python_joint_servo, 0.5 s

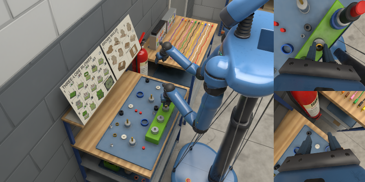R joints 10 15 104 -13 -97 -152, 570 -350 227, 31 -28 -91, -67 -75 0, 55. L joints -33 -3 109 7 -94 152, 386 -15 127, 11 -21 -97, -89 -46 0, 24. Torso joints 809. Base. Camera 41 1214 1557, 30 -63 -71, -91 -41 -2
right.servo_j([0.168, 0.258, 1.808, -0.230, -1.688, -2.654])
right.gripper.move(0.055)
left.servo_j([-0.578, -0.046, 1.907, 0.117, -1.648, 2.652])
left.gripper.move(0.024)
torso.move(0.809)
base.move(0.000, 0.000, 0.000)

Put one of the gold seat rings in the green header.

left.servo_j([-0.578, -0.049, 1.888, 0.116, -1.625, 2.650])
left.gripper.move(0.019)
